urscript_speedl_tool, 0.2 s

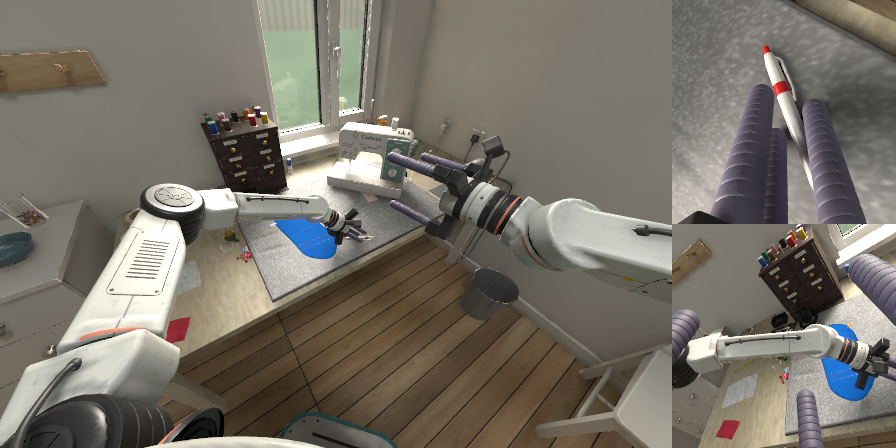R 137 233 389, -64 7 77, 74 -22 63, 116. L 97 648 619, 69 70 17, -14 36 -92, 26. Camera 679, 0 69 73, 100 0 0

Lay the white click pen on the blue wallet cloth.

speedl(in_tool([0.000, 0.000, 0.000, 0.00, 0.00, 0.00]), a=5) # right
rq_move(0) # right
speedl(in_tool([-0.003, 0.001, 0.004, 0.00, -0.03, 0.01]), a=5) # left
rq_move(219) # left
